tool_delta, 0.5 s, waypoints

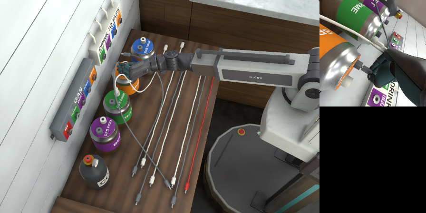R -167 1167 857, -86 16 49, -49 1 -87, 6, tips 14 36 121, 18 60 122, 6 54 123, -8 29 68, -16 31 58. Base. Camera 2155, 0 87 49, 100 0 0

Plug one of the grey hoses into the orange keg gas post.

R509501500500500500494t509544470i501476491m497474483r500500496l500500499 B500500500
